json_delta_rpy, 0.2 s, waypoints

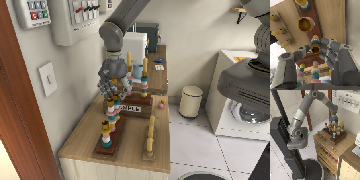R 502 351 173, 0 -1 -100, 95 33 0, 35, tips 0 -30 175, 30 28 178, 0 29 178, -30 28 178. Base. Camera -44 728 564, 65 -59 -48, -66 -75 2

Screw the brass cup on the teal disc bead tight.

{"arm": {"position": {"x": 0.4, "y": -0.7, "z": -0.2}, "rotation": {"roll": 0.5, "pitch": 0.1, "yaw": 27.0}, "grip": 0.24, "thumb": {"thumb_x": 0.0, "thumb_y": -0.4, "thumb_z": 0.1}, "index": {"index_x": 0.0, "index_y": -0.7, "index_z": 0.1}, "middle": {"middle_x": 0.0, "middle_y": 0.6, "middle_z": 0.0}, "ring": {"ring_x": 0.0, "ring_y": -0.3, "ring_z": -0.1}}, "base": {"forward": 0.4, "left": 0.1, "turn_left": 0.0}}
